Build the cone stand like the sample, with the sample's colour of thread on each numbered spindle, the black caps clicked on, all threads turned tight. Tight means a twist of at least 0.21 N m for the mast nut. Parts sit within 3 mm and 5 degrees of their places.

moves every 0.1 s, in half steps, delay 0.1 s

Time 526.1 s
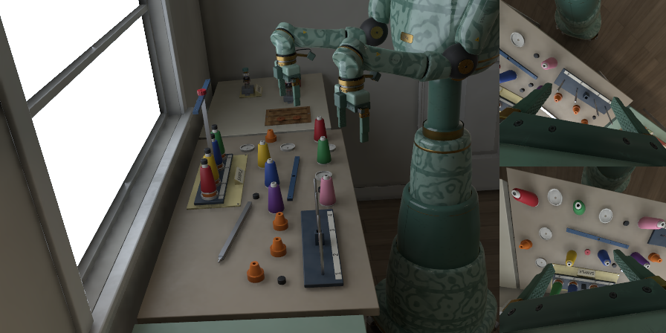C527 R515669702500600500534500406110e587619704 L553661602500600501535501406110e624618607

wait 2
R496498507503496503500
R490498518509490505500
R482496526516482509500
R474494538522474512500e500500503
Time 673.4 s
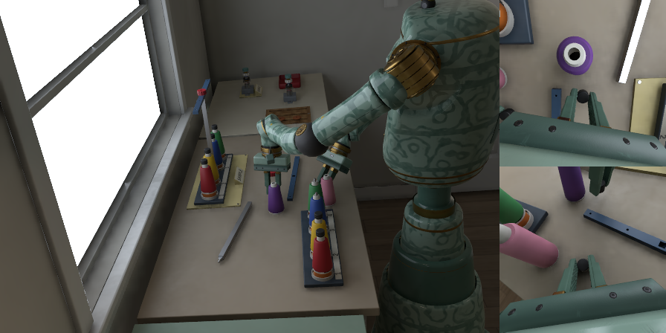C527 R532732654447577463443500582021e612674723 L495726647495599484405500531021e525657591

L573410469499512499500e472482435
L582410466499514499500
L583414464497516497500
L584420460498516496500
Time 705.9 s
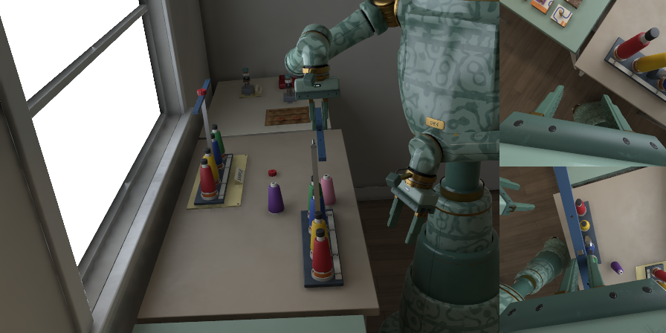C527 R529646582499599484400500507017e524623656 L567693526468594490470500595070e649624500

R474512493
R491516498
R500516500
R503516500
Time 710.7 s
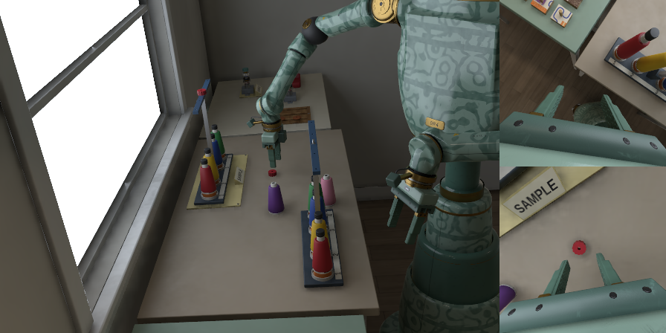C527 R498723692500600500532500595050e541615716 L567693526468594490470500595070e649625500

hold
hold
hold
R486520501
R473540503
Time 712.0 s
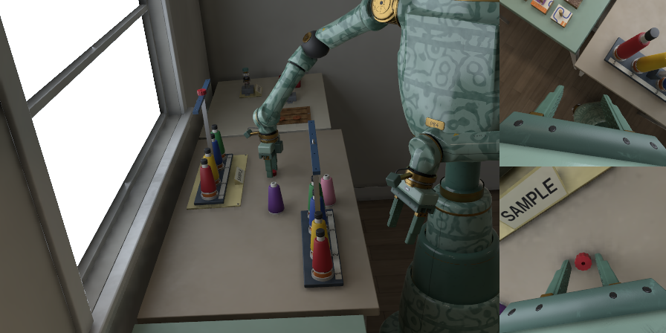C527 R494733692500600499532501595030e541625709 L567693526468594490470500595070e649625500

hold
R500500500
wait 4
R499500501
hold
hold
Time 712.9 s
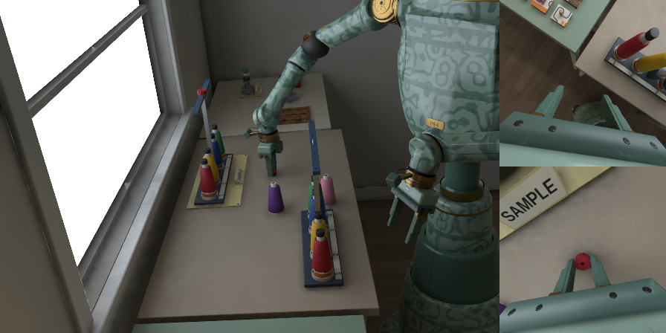C527 R494733692500600499532501595028e541625709 L567693526468594490470500595070e649625500

hold
R501468499
R501432499
R501398496
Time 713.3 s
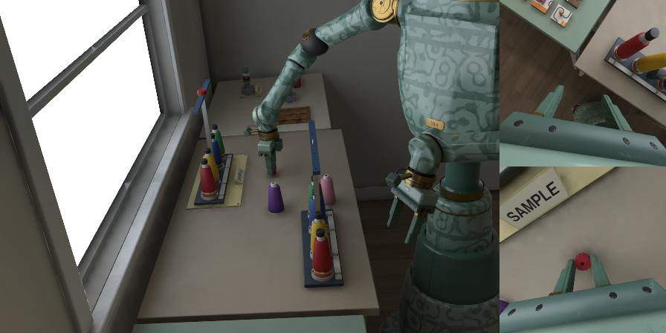C527 R493728692500600500532500595028e540623711 L567693526468594490470500595070e649625500

R504380490
R506370481500490500500
R507368474501480499500
R510372468500474497500
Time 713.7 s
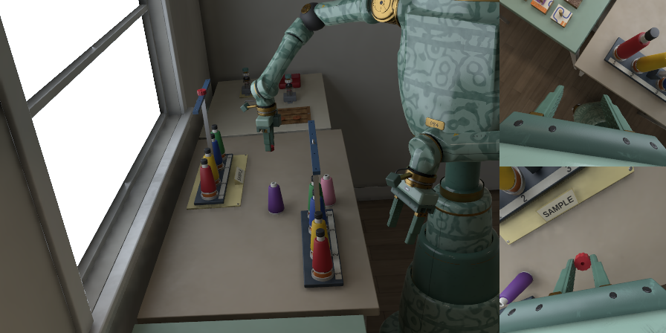C527 R494704689499600500528500596028e541604720 L567693526468594490470500595070e649625500

R508372464500474497500
R509370463499474499500
R509370460499474499500
R511372458499472499500
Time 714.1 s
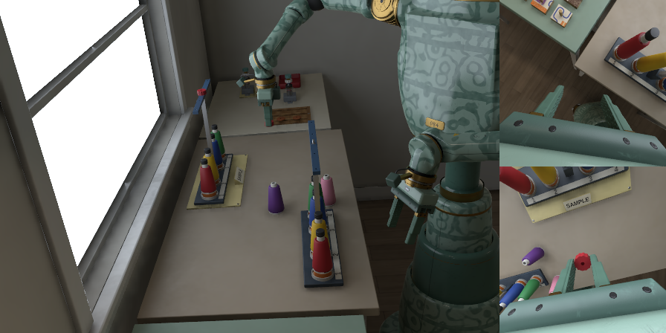C527 R496677682499600500510500600028e543589724 L567693526468594490470500595070e649625500

R512376451500470497500
R516390434501458499500
R520406415501442499500
R524436393501426499500
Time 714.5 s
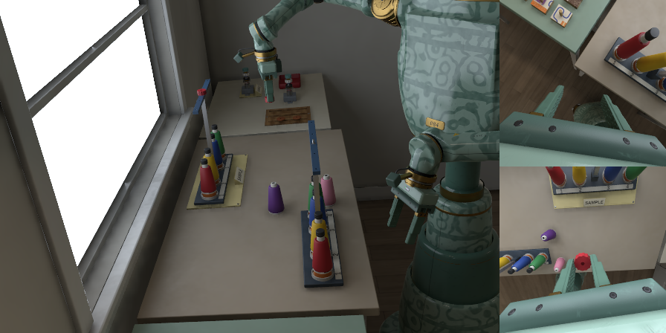C527 R499653670499600500483500599028e545583725 L567693526468594490470500595070e649625500

R526466378499416499500e440606438
R528486370499412499500e436610416
R530494365500408500500e436594397
R530498368500412500500
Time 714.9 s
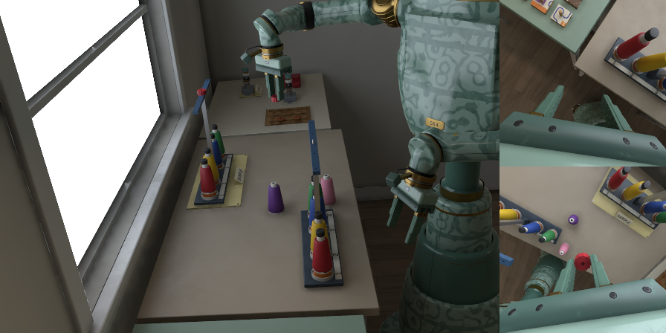C527 R504646646500600500430500572028e534602713 L567693526468594490470500595070e649625500

R533498368500412500500
R531500369500412500500
R530500371499410501500e465514380
R530500374499408501500e475508384
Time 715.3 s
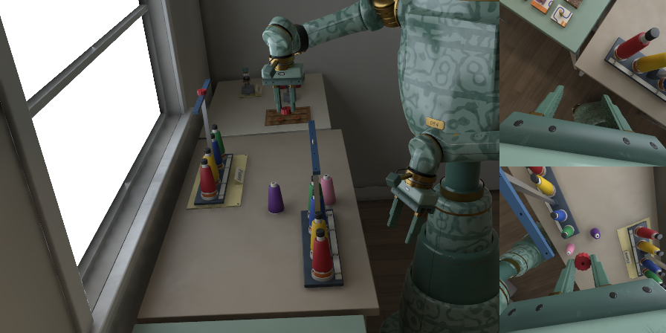C527 R510647618500600501401500515028e523614688 L567693526468594490470500595070e649625500

R530498374499406499500e486510378
R532498375499414499500e496508376
R529498381500426500500
R522498407499442501500
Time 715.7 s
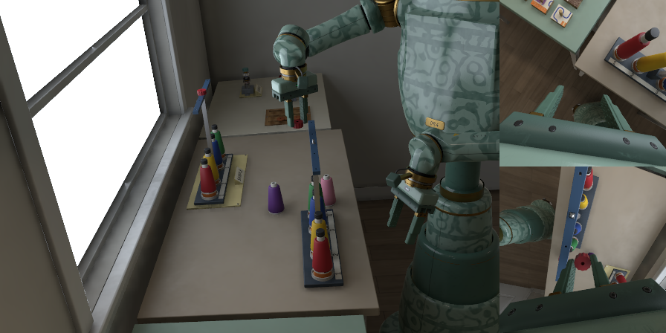C527 R516646592500600501412501452028e520615662 L567693526468594490470500595070e649625500

R518500435497458500500
R510500468499478499500
hold
hold
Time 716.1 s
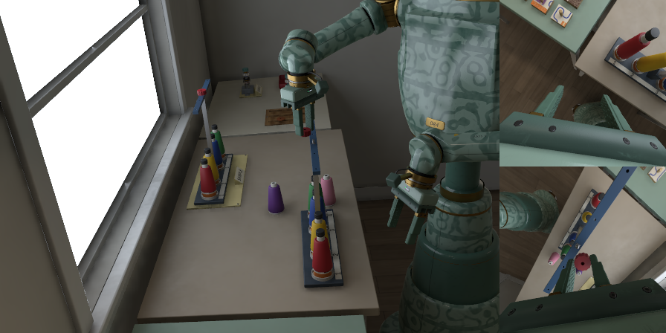C527 R519646580500600501428501431028e522616647 L567693526468594490470500595070e649625500

hold
hold
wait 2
R518502489497500500500
R534504480496500499500
